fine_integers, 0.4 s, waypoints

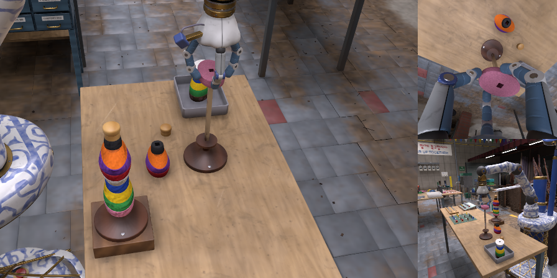R 533 -204 1062, -1 0 -100, 40 92 0, 47, tips 0 -20 146, 30 16 147, -36 19 147. Base. Camera 46 -844 1610, 45 59 -67, 82 -56 6
53257,-20442,106164,-6428,-30624,9,4728,0,-1976,14598,3038,1618,14653,-3591,1927,14658,0,0,0

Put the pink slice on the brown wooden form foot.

53303,-20443,105219,-6429,-30625,6,3260,0,-1846,14568,1974,1413,14400,-2532,1719,14502,-13,-13,-1
